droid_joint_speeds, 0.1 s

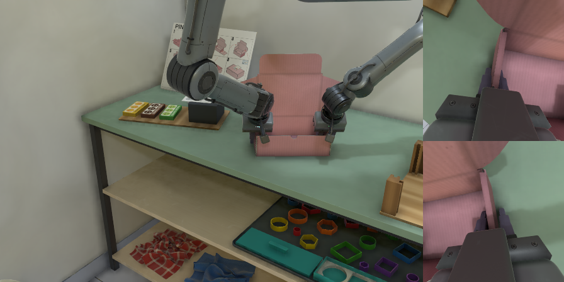R joints 43 23 -114 80 -4 -56 118, 394 -96 25, 52 -2 -85, -5 -100 -1, 27. L joints -4 17 -44 82 18 -42 30, 404 132 25, 53 -2 -85, -4 -100 -1, 13. Torso joints 657. Base. Camera -955 296 686, 90 -1 -44, -2 -100 -2

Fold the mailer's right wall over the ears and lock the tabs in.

[0.00, 0.00, 0.00, 0.00, 0.00, 0.00, 0.00, 0.72, 0.00, 0.00, 0.00, 0.00, 0.00, 0.00, 0.00, 0.71, 0.000, 0.000, 0.000, 0.00]
